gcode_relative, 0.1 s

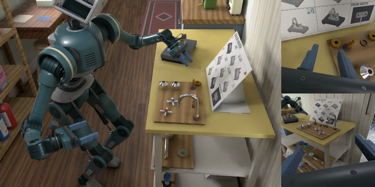R 333 -398 183, 52 85 -7, 84 -50 23, 110. L 511 349 121, 75 -11 -66, -15 -99 -1, 42. Base. Camera 899 -1010 952, -37 71 -60, 90 44 -5

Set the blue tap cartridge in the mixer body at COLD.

T2 G91 G1 X9.2 Y-19.9 Z-5.2 A0.0 B0.1 C-1.4 S41.6
